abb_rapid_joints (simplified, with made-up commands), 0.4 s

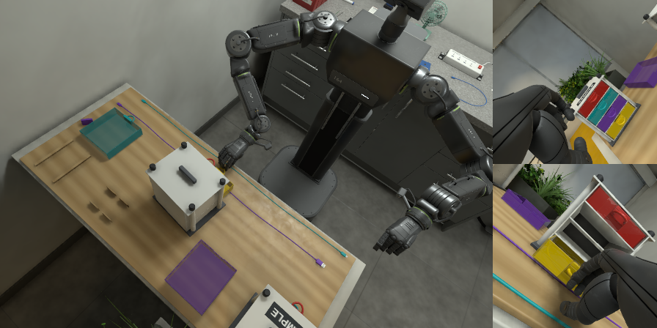R joints 75 45 -117 106 -11 -66 116, 576 -197 36, 50 -5 -86, 86 -7 51, 17, tips 13 25 104, 18 54 106, 3 54 105, -10 54 102, -23 56 91. L joints 41 68 -33 107 55 -39 15, 604 332 257, 51 -3 -86, -81 31 -50, 15, tips 14 -20 90, 14 -59 92, 5 -36 62, -8 -34 55, -18 -33 50. Torso joints 799. Base. Camera 1056 99 1010, -47 -22 -85, -61 78 14
T_ROB_R: MoveAbsJ [74.8,45.4,-117.0,105.6,-11.4,-66.0,116.5], v10, fine, tool0;
T_ROB_R: g_MoveTo 16.7;
T_ROB_R: Set_thumb [12.6,24.6,104.4];
T_ROB_R: Set_index [17.6,53.9,105.7];
T_ROB_R: Set_middle [2.8,53.9,104.7];
T_ROB_R: Set_ring [-10.5,54.4,102.3];
T_ROB_R: Set_little [-23.1,55.6,91.4];
T_ROB_L: MoveAbsJ [41.1,68.5,-33.1,107.0,54.9,-39.3,15.0], v10, fine, tool0;
T_ROB_L: g_MoveTo 15.0;
T_ROB_L: Set_thumb [13.7,-20.0,90.4];
T_ROB_L: Set_index [14.1,-58.9,91.8];
T_ROB_L: Set_middle [5.4,-36.3,62.2];
T_ROB_L: Set_ring [-8.4,-33.9,55.4];
T_ROB_L: Set_little [-18.0,-32.7,50.1];
Set_torso [799.2];
Set_base [0.0,0.0,0.0];

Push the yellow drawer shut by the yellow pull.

T_ROB_R: MoveAbsJ [75.4,41.3,-115.6,94.5,-8.8,-58.2,116.4], v150, fine, tool0;
T_ROB_R: Set_thumb [12.5,24.4,104.6];
T_ROB_R: Set_index [17.6,54.1,105.4];
T_ROB_R: Set_middle [3.3,53.9,105.2];
T_ROB_R: Set_ring [-10.5,54.5,102.3];
T_ROB_R: Set_little [-23.2,55.1,91.3];
T_ROB_L: MoveAbsJ [41.0,68.4,-33.2,106.9,54.9,-39.2,15.0], v10, fine, tool0;
T_ROB_L: Set_thumb [13.7,-19.8,90.4];
T_ROB_L: Set_index [13.8,-59.3,91.7];
T_ROB_L: Set_middle [5.4,-36.4,61.7];
T_ROB_L: Set_ring [-8.5,-34.0,54.8];
T_ROB_L: Set_little [-17.4,-32.7,49.5];
Set_base [0.2,-0.2,0.0];
